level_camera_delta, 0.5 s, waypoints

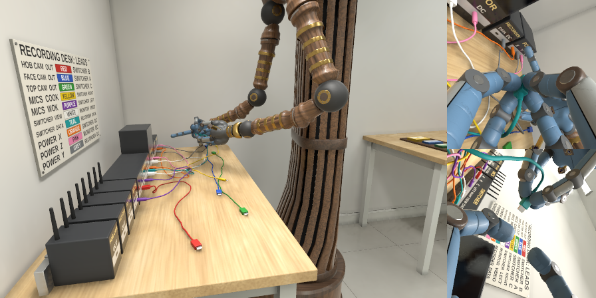R -155 276 1458, -8 -7 -99, -13 -99 8, 29, tips 0 -25 163, 146 0 157, 0 24 163, -146 0 157. L -130 270 1354, -84 17 52, -32 -92 -21, 13, tips 0 16 178, 14 0 177, -1 -16 178, -13 1 176. Base. Camera 436, -1 25 97, 100 3 0

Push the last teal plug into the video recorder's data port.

R498498461501500500501t500500501i501500500m500500500r500500500 L491500506501500500487t500496498i493500496m501508496r504499497 B500500500
